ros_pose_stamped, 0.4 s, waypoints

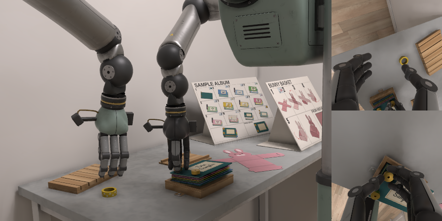R 347 35 68, 0 0 -100, 53 -85 0, 17, tips 0 -14 142, 23 9 143, 0 21 147, -23 8 143. L 398 255 127, 22 2 -98, 88 -44 19, 69, tips 0 44 145, 23 -43 147, 0 -43 147, -23 -43 147. Base. Camera -289 830 376, 64 -76 -14, -77 -64 -4
right_pose: {position: {x: 0.3470, y: 0.0348, z: 0.0683}, orientation: {x: -0.961, y: -0.278, z: 0.002, w: 0.001}}
right_gripper: {position: 0.0173}
right_thumb: {thumb_x: 0.0000, thumb_y: -0.0138, thumb_z: 0.1423}
right_index: {index_x: 0.0230, index_y: 0.0094, index_z: 0.1427}
right_middle: {middle_x: 0.0000, middle_y: 0.0212, middle_z: 0.1467}
right_ring: {ring_x: -0.0230, ring_y: 0.0085, ring_z: 0.1428}
left_pose: {position: {x: 0.3980, y: 0.2551, z: 0.1267}, orientation: {x: 0.843, y: 0.526, z: 0.099, w: 0.052}}
left_gripper: {position: 0.0695}
left_thumb: {thumb_x: 0.0000, thumb_y: 0.0443, thumb_z: 0.1452}
left_index: {index_x: 0.0230, index_y: -0.0429, index_z: 0.1466}
left_middle: {middle_x: 0.0000, middle_y: -0.0429, middle_z: 0.1465}
left_ring: {ring_x: -0.0230, ring_y: -0.0429, ring_z: 0.1466}
base: {forward: 0.0000, left: 0.0000, turn_left: 0.000}

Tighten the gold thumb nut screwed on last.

right_pose: {position: {x: 0.3488, y: 0.0345, z: 0.0681}, orientation: {x: -0.986, y: 0.168, z: 0.005, w: -0.002}}
right_gripper: {position: 0.0031}
right_thumb: {thumb_x: 0.0000, thumb_y: -0.0063, thumb_z: 0.1404}
right_index: {index_x: 0.0230, index_y: 0.0111, index_z: 0.1439}
right_middle: {middle_x: 0.0000, middle_y: 0.0084, middle_z: 0.1433}
right_ring: {ring_x: -0.0230, ring_y: 0.0095, ring_z: 0.1438}
left_pose: {position: {x: 0.3983, y: 0.2549, z: 0.1266}, orientation: {x: 0.843, y: 0.526, z: 0.099, w: 0.052}}
left_gripper: {position: 0.0699}
left_thumb: {thumb_x: 0.0000, thumb_y: 0.0440, thumb_z: 0.1452}
left_index: {index_x: 0.0230, index_y: -0.0432, index_z: 0.1466}
left_middle: {middle_x: 0.0000, middle_y: -0.0432, middle_z: 0.1465}
left_ring: {ring_x: -0.0230, ring_y: -0.0433, ring_z: 0.1466}
